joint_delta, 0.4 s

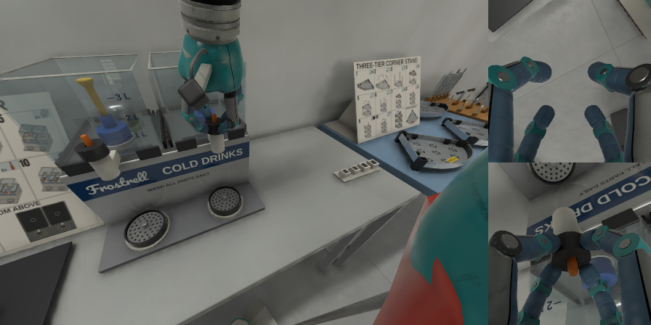R joints 70 51 -71 130 64 -95 89, 379 -175 979, 29 -8 -95, 96 7 28, 28, tips 0 -20 121, 22 0 123, 0 22 123, -20 0 122. L joints 93 105 -122 135 -99 56 -44, 271 429 943, 1 0 -100, 0 -100 0, 45, tips 0 30 123, 29 0 123, 0 -29 123, -29 0 123. Torso joints 502. Base. Head -38 40. Camera 143 -52 1105, 60 -47 -64, -62 -79 0

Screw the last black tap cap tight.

R432476570500467445961483t500503499i487502494m498488495r512502495 L500498500499500499501501i501500500m500499500r499500500 B500500500
